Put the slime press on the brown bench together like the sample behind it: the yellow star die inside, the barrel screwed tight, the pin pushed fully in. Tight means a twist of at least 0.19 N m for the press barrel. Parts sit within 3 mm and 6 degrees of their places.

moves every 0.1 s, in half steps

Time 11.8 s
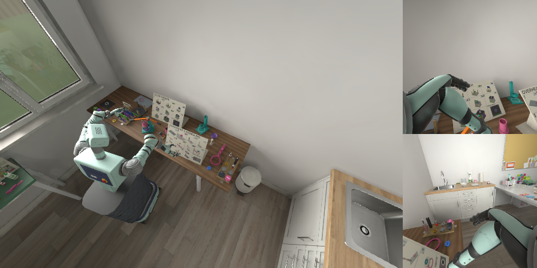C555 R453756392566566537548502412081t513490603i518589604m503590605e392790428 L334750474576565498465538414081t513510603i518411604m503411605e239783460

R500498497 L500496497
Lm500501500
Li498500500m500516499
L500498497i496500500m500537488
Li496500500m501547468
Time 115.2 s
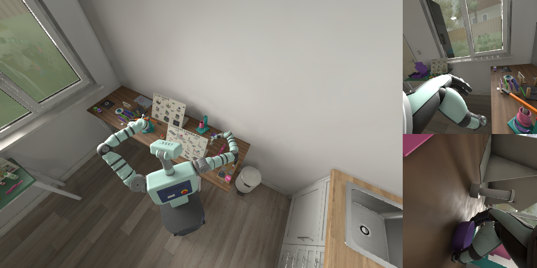C555 R541840483471567568408500461060t513503605i518573605m503578605e574785396 L364749447486582556599511509056t513495604i517426605m504426605e350713365

R500478497
R499462499
R499452499
R500452497
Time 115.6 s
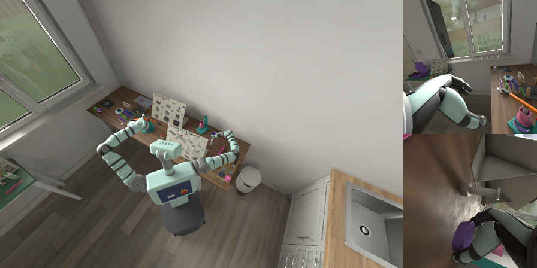C555 R540832483471567568408500461060t513503605i518573605m503578605e575781395 L364749447486582556599511509056t513495604i517426605m504426605e350713365

R500468497
hold
hold
R499496499
R499492499
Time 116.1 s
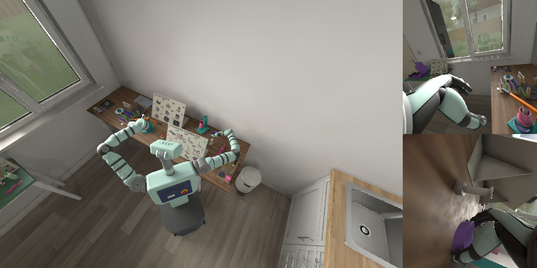C555 R540830483471567568408500461060t513503605i518573605m503578605e575779395 L364749447486582556599511509056t513495604i517426605m504426605e350713365

R502472504
R505452510
R505448512
R503452511
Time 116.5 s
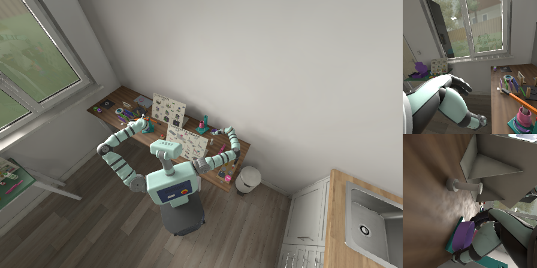C555 R541822485471568568408500461060t513503605i518573605m503578605e575774396 L364749447486582556599511509056t513495604i517426605m504426605e350713365

R503470506
hold
R500496497t502510500i499492500
hold
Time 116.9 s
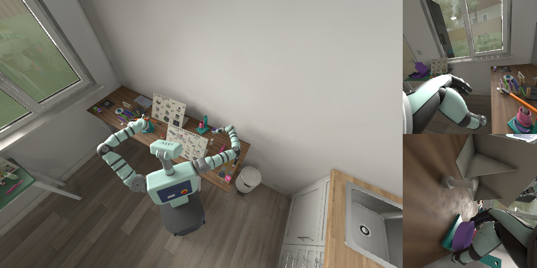C555 R542819487471567568408500461060t513503605i518573605m503578605e575773397 L364749447486582556599511509056t513495604i517426605m504426605e350713365

hold
B499499500
B497497500
R500496497 B494495500
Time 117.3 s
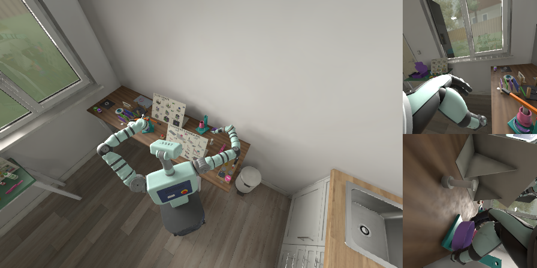C555 R542819486471568568408500461060t514503605i517573605m503578605e576773397 L364749446486582556599511509056t513495604i517426605m504426605e350713364

Rt499510500 B493494499
B494494499
B497495500
hold
